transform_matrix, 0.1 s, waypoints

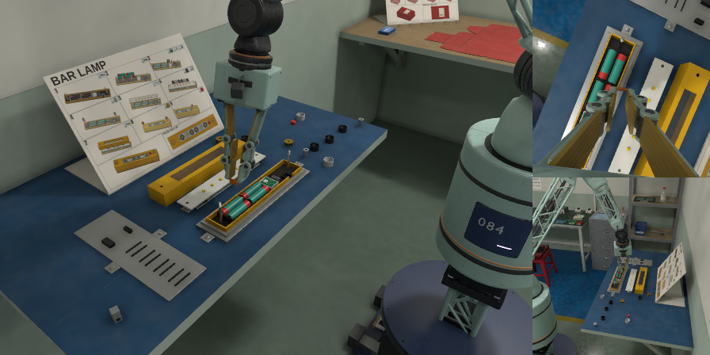R 456 -527 863, 22 -1 -98, 25 -97 7, 18. Base. Camera 1061 3 1408, -66 -49 -58, -59 80 0
matrix: 0.945 0.246 0.215 0.456 0.254 -0.967 -0.013 -0.527 0.205 0.067 -0.976 0.863; gripper: 0.018
base: 0.000 0.000 0.000

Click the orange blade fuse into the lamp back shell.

matrix: 0.947 0.241 0.211 0.408 0.247 -0.969 0.001 -0.512 0.205 0.051 -0.977 0.864; gripper: 0.009
